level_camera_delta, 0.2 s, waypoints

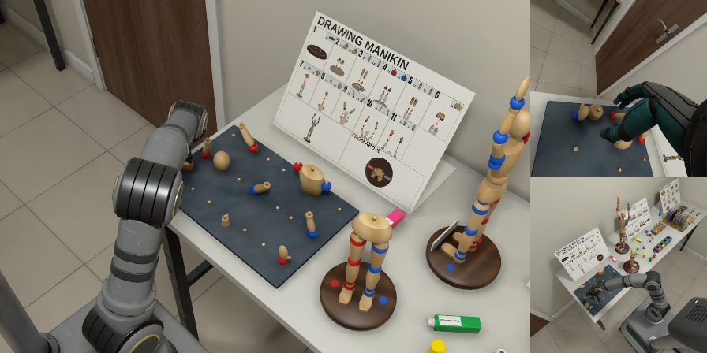R -178 990 941, 0 100 -1, -11 1 99, 47, tips 12 9 104, 20 69 106, 6 70 105. Base. Camera 1885, -1 76 65, 100 1 0

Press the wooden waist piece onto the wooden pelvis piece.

R480538519501497500501t500500500i500500500 B501500500
